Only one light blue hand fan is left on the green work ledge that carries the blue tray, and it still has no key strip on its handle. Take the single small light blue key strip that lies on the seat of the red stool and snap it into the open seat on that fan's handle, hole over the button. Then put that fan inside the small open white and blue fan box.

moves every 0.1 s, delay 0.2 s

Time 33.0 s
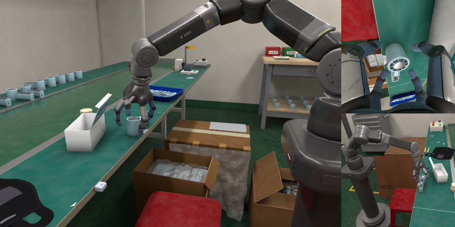C519 R469579462480595522451470582091t500442647i550500647m500550647r451500647e564481457

Rt500501499i495500499m500495499r505500499
Rt500509498i484500496m500484496r516500496
Rt500504500i499500500m500499500r501500500
Rt500507499i494500499m500494499r505500499
Rt500500501i501500502m500501502r498500502
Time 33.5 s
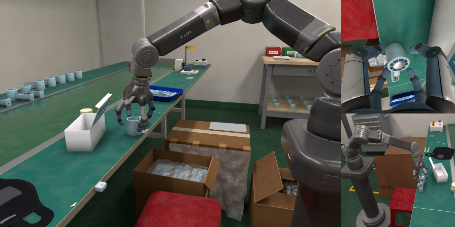C519 R469579462480595522451470582073t500452646i541500646m500541646r459500646e564481457

Rt500504500i496500501m500496501r503500501
Rt500504501r503500501
Rt500505500i495500500m500495500r504500500
Rt500505500i495500500m500495500r505500500
Rt500505500i495500500m500495500r505500500
Rt500505500i495500500m500499500r500499500
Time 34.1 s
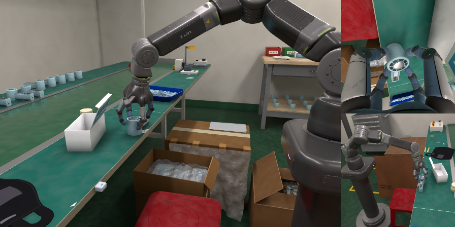C519 R469579462480595522451470582057t500462647i534500647m500535647r465500647e564481457

Rt500501499i498500499m500498499r502500499
Rt500509497i486500495m500485495r514500495
Rt500517493i476500489m500473488r527500489
Rt500522491i469500485m500467484r533500485
R500498500m500470485r531501485
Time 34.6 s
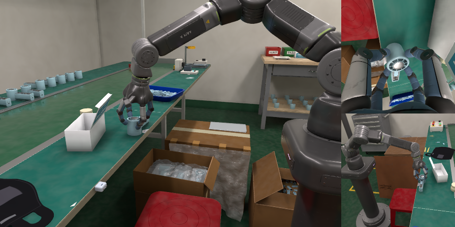C519 R469579462480595522451470582050t500465646i531500646m500532646r467500646e564481457

R500488500m499471486
R500475499
R501459497499499502500
R502449495498497505500
R502443492498495512500
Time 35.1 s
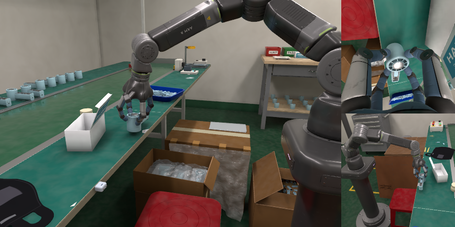C519 R469573462479595522451470582048t500466646i530500646m500530646r468500646e565480457

R499443490498493517500
R491445489499492518500e532473493
R482449488500492514500
R470453488500492509500
R462460488500492505500
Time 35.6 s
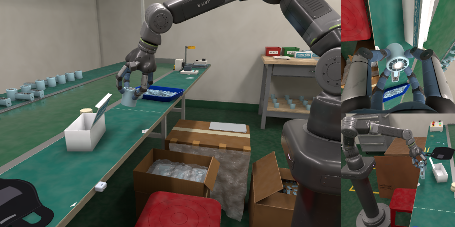C519 R467548458459589517451463579048t500466646i530500646m500530646r468500646e579468455

R454470487499492502500
R450481484498491499500
R453495484495492495500
R459507484493493492500
R466514485492494491500
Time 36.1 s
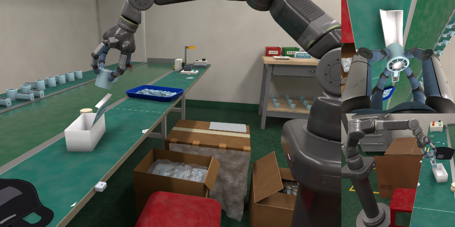C519 R448534451453588509443462572048t500466646i530500646m500530646r468500646e571473454

R472518486492494492500
R478521488493495493500
R481522489493496494500
R484524489495497495500i471499486
R486526489497498497500
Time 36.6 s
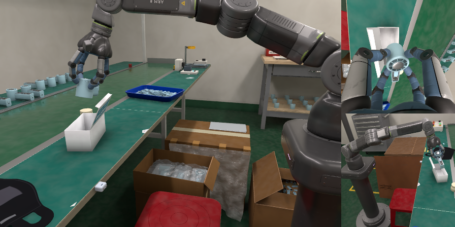C519 R433542444466594492431481570048t500466646i530500646m500530646r468500646e546496443

R490524490499499499500
R494514495
R497505499
R499500500
hold
